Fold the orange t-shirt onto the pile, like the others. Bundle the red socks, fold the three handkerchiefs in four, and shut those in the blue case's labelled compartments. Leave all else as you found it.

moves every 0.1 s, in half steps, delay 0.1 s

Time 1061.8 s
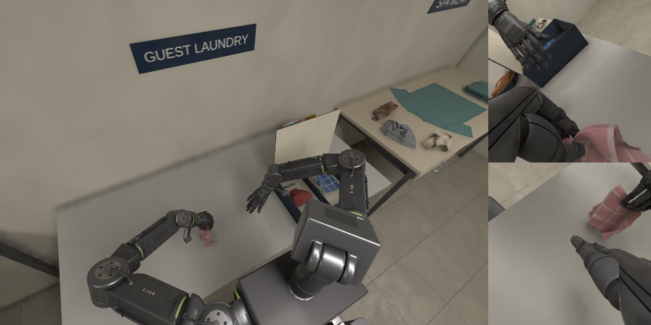C550 R535735383530594516417534456025t547587562i523621581m503629585r486619585l467603571e606655382 L471743353505600502412506453000t512470604i518456606m504459606r490461603l477461592e421668282

R454536471 L479534485
R454536471 L475528483
R454538471 L470522480
R452536472 L468518479
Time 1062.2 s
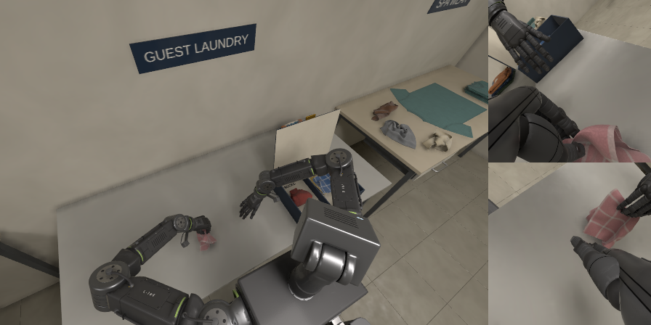C550 R527742378531594516417534456025t547587563i523621581m503629585r486619585l467603571e595658384 L467749351505600503412506453000t512470604i518456606m504459606r490461603l477461592e420671279

R453536470 L466516478
R453536470 L465516480e497506482
R454536471 L467516481
R455536474 L469516482
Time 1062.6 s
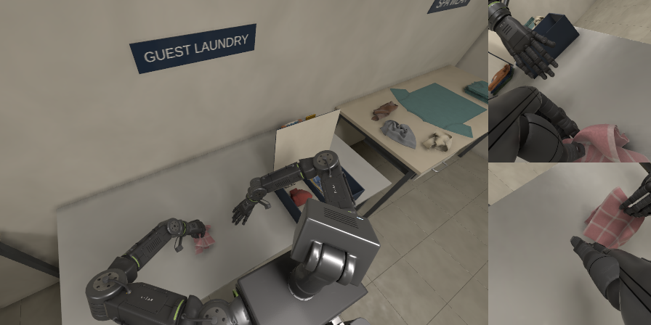C550 R519748374531594516417534456025t547587563i523621581m503629585r486619585l467603571e588661384 L462752348505600503412506453000t512470604i518456606m504459606r490461603l477461592e420673276

R457534475e439522494 L472516481
R459534474e444520493 L475516483
R465530477e451518493 L479514485
R472526481e463524492 L482512487
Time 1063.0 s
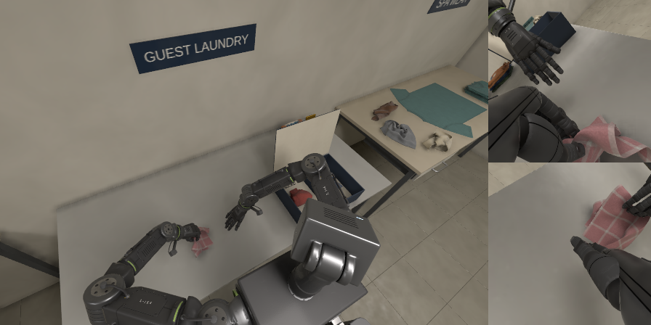C550 R510755369531594516417534456025t547587563i523621581m503629585r486619585l467603571e576666383 L456755344505600503412506453000t512470604i518456606m504459606r490461603l477461592e419674272

R484514488
L498502496
hold
hold
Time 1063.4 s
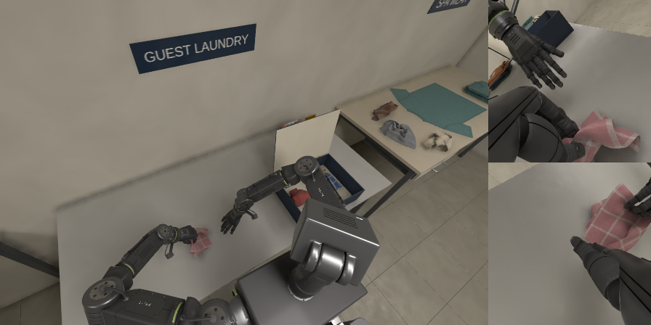C550 R507758367530594516417534456025t547587563i523621581m503629585r486619585l467603571e573668383 L453756343505600503412506453000t513470604i518456606m504459606r490461603l477461592e419675272

hold
R503500499
R504500500 L504498500
hold
hold
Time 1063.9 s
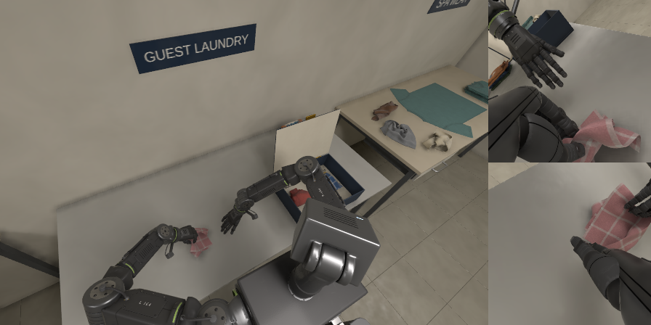C550 R507758368530594516417534456025t547587563i523621581m503629585r486619585l467603571e573668383 L454756343505600503412506453000t512470604i518456606m504459606r490461603l477461592e419675272

hold
L503498499
R494502494
R484504488
R472508484
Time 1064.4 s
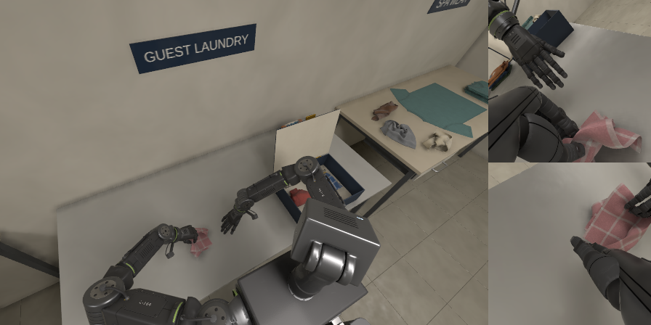C550 R506758367530594516417534456025t547587563i523621581m503629585r486619585l467603571e572669382 L454756344505600503412506453000t513470604i518456606m504459606r490461603l477461592e419675272

R466510483
R464512479
R462512478
R460512477 L503498499
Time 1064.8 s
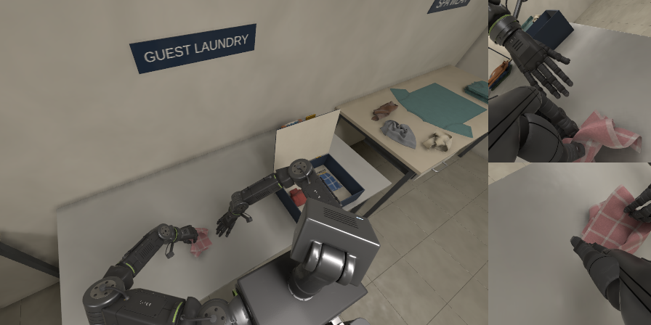C550 R499761364531594516417534456025t547587563i523621581m503629585r486619585l467603571e566671381 L454756344505600503412506453000t512470604i518456606m504459606r490461603l477461592e419675272

R458512476
R460514477e464534482
R460516477e467536481
R464520479
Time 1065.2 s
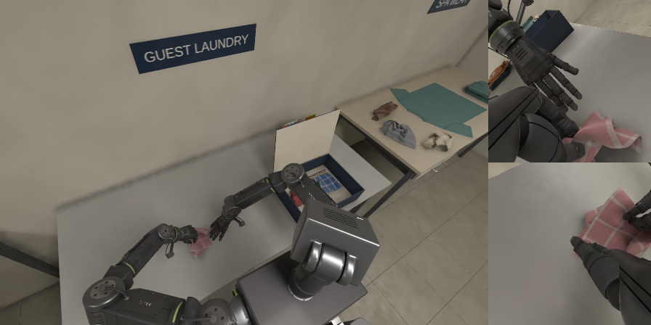C550 R492763360531594516417534456025t547587563i523621581m503629585r486619585l467603571e559676378 L454756344505600503412506453000t512470604i518456606m504459606r490461603l477461592e419675272

R467522481
R472526484
R479530485
R485530489
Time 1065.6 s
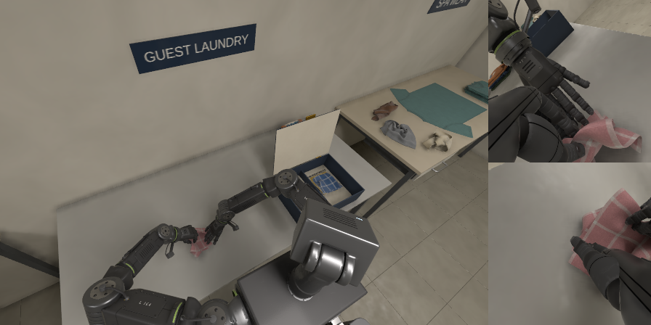C550 R486768357531594516417534456025t547587563i523621581m503629585r486619585l467603571e554681374 L454756344505600503412506453000t512470604i518456606m504459606r490461603l477461592e419675272

R492528493502500501500
R498518496
hold
hold
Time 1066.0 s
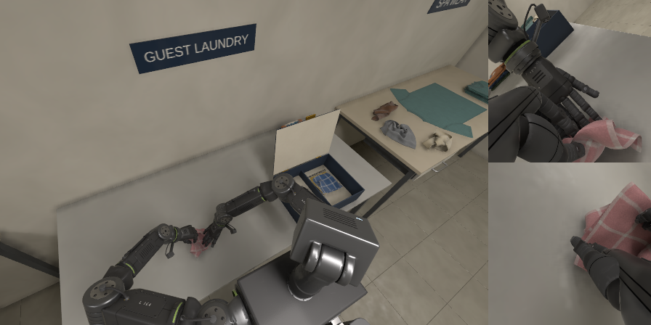C550 R484772356530594516417534456026t547587563i523621581m503630584r486619585l467603571e552684372 L454756344505600503412506453000t513470604i518456606m504459606r490461603l477461592e419675272

Rm500499502
hold
Rm500498503
hold
Rm501497503
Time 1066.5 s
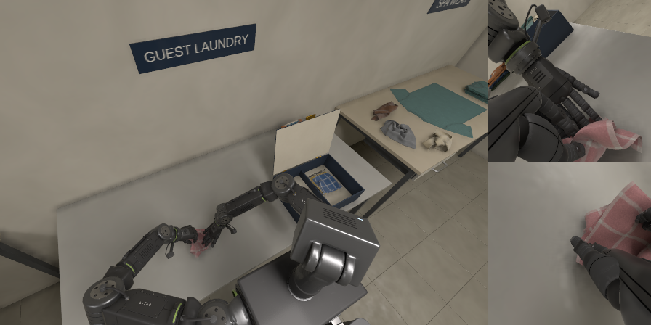C550 R484772356529594516417534456026t547587563i523621581m503630584r486619585l467603571e552684372 L454756344505600503412506453000t513470604i518456606m504459606r490461603l477461592e419675272

R508500502 L506500501
R515502506m501497503 L511502504499500502500
R524502510 L520504509
R533502515m500497504 L525504512498500503500
R538500518m500496505 L531504514
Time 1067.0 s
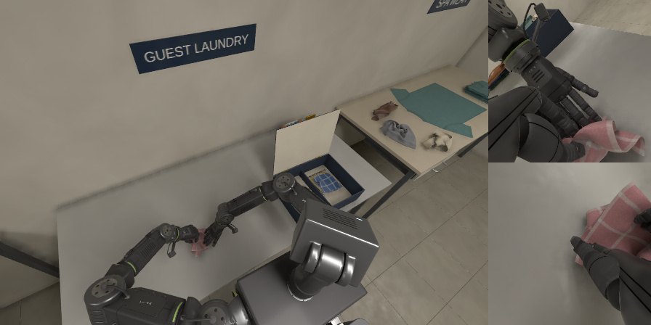C550 R486772357529594516417533456026t547587563i523621581m504630584r486619585l467603571e554684373 L456757345504600502412505453000t513470604i518456606m504459606r490461603l477461592e419675273

R541500521 L533506515500500504500
R542500520e534506513 L535508516e508498535
R542502520m499495505r500499500e541510512 L532508516500500504500
R544502521r499502497 L532508516498500503500
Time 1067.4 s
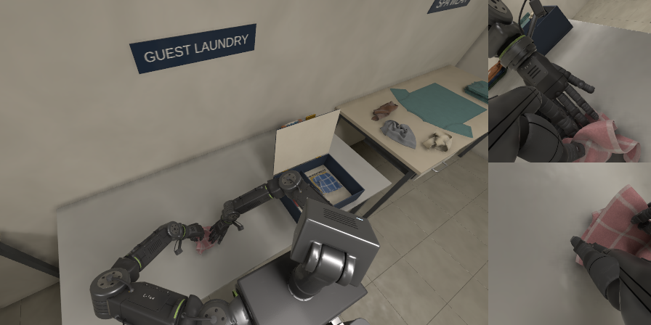C550 R493772361529594516417533456026t547587563i523621581m504630585r486619585l467603571e561684376 L461759348502600501412503453000t513470604i518456606m504459606r490461603l477461592e421675279

R544502521m499495505 L532508516
R544500521 L533510515499500502500
R544500521 L531510514499500502500
R543502522m500495506r500503496 L531510514498500503500
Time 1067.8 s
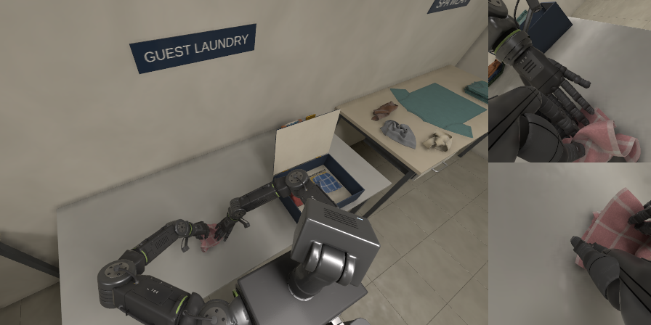C550 R500772365529594516417533456025t547587563i523621581m503629585r485619586l467603571e568684379 L467761351501600500412501453000t513470604i518456606m504459606r490461603l477461592e423675285

R543502522 L530510515
R544502521m501495505 L530512515
R544502521m501495506 L530512515501500503500
R544502521 L531514514
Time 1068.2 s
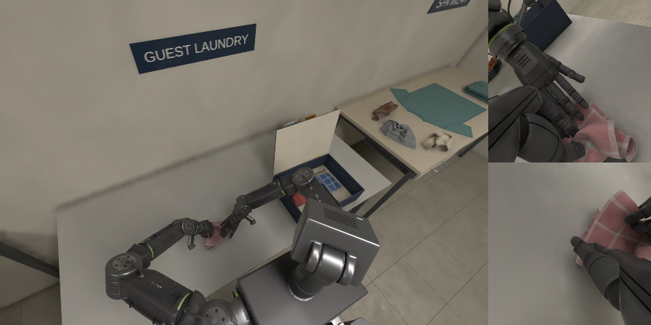C550 R506772368529594516416533456026t547587563i523621581m503629585r485619585l467603571e573683380 L471763353500600500412499453000t513470604i518456606m504459606r490461603l477461592e424676289

R544502521 L532514516501500503500
R542502520m500494506e527490506 L533514515499500502500
R544502521 L533514515499500502500
R543502522m500495505 L532516516499500502500e521502535
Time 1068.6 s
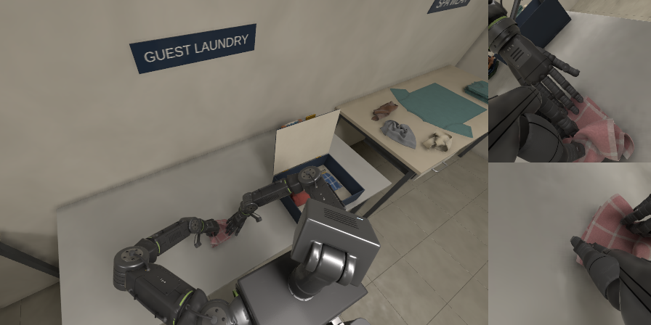C550 R514772372529594516416533456026t547587563i523621581m504629585r485619585l467603571e581681381 L477766356498600499412498453000t513470604i518456606m504459606r490461603l477461592e428678295

R542502520m500494505 L532518516
R540502519 L530518515499500502500
R538502518m500494506 L531518514
R534500517 L528518512
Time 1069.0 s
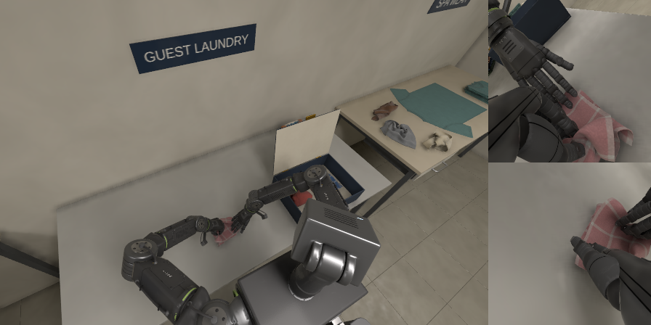C550 R520772375529594516416533456025t547587563i523621581m504628585r485619585l467603571e587680382 L483769359497600498412497453000t513470604i518456606m504459606r490461603l477461592e432679301

R530500515 L524516510
R522500510m500495506 L518514508
R515502506
hold
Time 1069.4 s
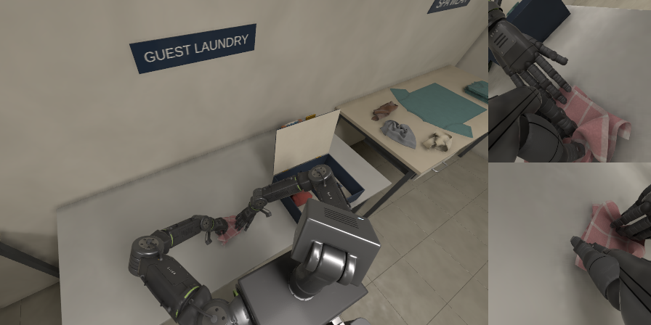C550 R524772378529594516417533456025t547587563i523621581m504629586r485619585l467603571e590680382 L486772361497600498412497453000t513470604i518456606m504459606r490461603l477461592e435681304

Rr500499500
Rr500502497
hold
hold
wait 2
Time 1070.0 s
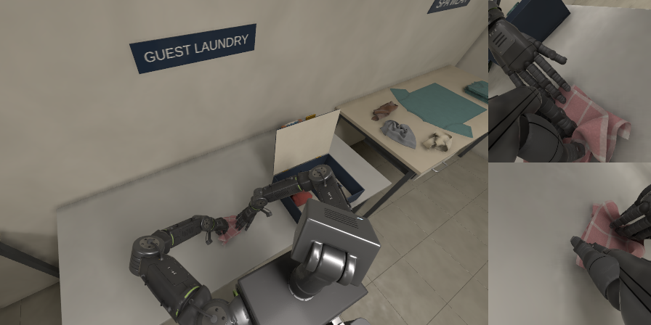C550 R524772378529594516417533456026t547587563i523621581m504629585r486619586l467603571e591680382 L486772361497600498412497453000t513470604i518456606m504459606r490461603l477461592e435681304

hold
R506490497 L501494498
R512478495 L501486498
R518470492501506498500 L503472499
R523468488499512502500m499500500 L504462498
R526470483497520505500m500504496 L504448498499500502500
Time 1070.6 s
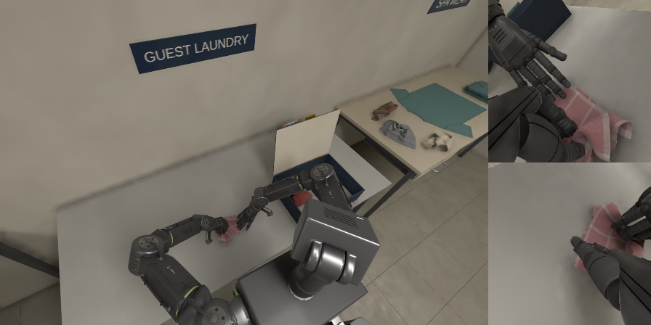C550 R526769377530594516416534457023t547587563i523621581m504624591r486619586l467603571e593678382 L486770361497600498412497453000t513470604i518456606m504459606r490461603l477461592e434679304

R528476479495524509500m500504495 L500442496e492452502
R526480476496526511500m500503496 L498434496
R522486471496528511500 L493434496499500502500
R510490467497530510500m500501499 L489438491
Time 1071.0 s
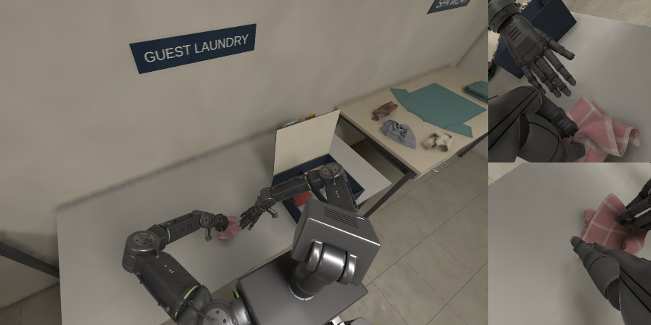C550 R531764374526596510409528469025t547587563i523621581m503628586r486619586l467603571e603676381 L486759361496600498412496453000t513470604i518456606m504459606r490461603l477461592e432669303

R499496462497532510500 L482442487498500503500
R484500456498534511500e508522493 L473448482
R474504453498536511500 L465452480498500503500
R466504450500536512500 L462456478
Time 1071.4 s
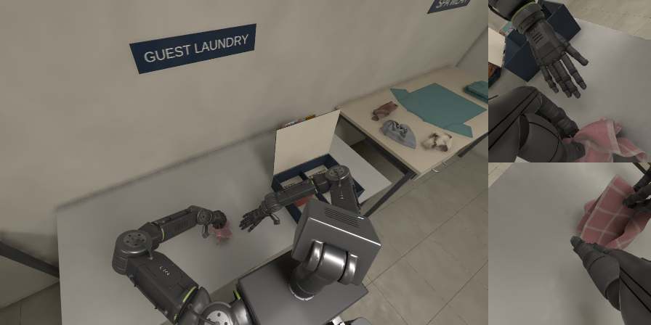C550 R530764367521598503403522488025t547587563i523621581m503629586r486619586l467603571e606679379 L482749359494600498412494453000t513470604i518456606m504459606r490461603l477461592e428662299

R464506451498534511500 L463460476498500503500e482472467
R465504457498530511500 L466466478
R470504464499524509500 L472472481
R482502476 L481482489497500501500
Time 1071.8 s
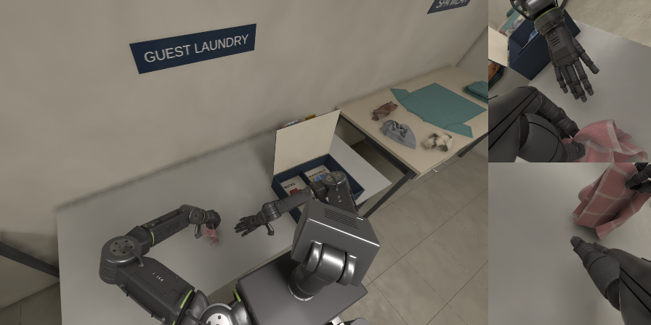C550 R524765360516599499402516506025t547587563i523621581m503629586r486619585l467603571e605686378 L476743355493600497412492453000t513470604i518456606m504459606r490461603l477461592e425658294

R492502486501506503500 L492492493
R499500495
hold
hold
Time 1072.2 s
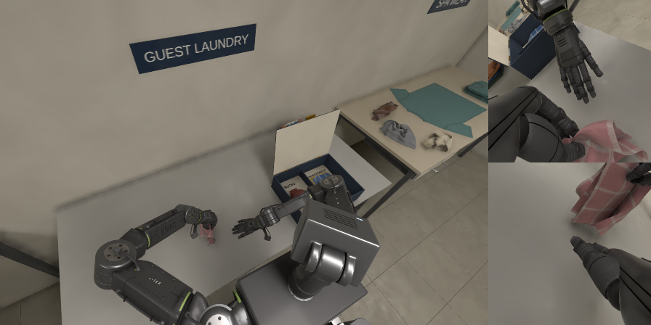C550 R521765357514599498402514512025t547587563i523621581m503629586r486619585l467603571e604690377 L474741354493600496412492453000t513470604i518456606m504459606r490461603l477461592e424658291

hold
hold
hold
hold
